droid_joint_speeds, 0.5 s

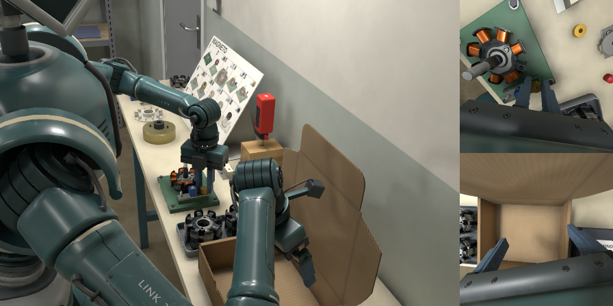R joints 46 50 -53 129 -127 93 49, 417 -178 149, 36 10 -93, 26 -97 0, 110. L joints 50 54 -69 113 -116 87 106, 390 234 46, 0 0 -100, 78 -63 0, 19. Torso joints 473. Base. Camera 96 -741 720, 30 82 -49, 94 -33 3

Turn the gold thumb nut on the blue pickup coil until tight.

[0.00, 0.00, 0.00, 0.00, 0.00, 0.00, 0.00, 0.00, 0.07, 0.00, -0.08, -0.01, 0.03, -0.04, -0.83, 0.93, 0.000, 0.000, 0.000, 0.000]
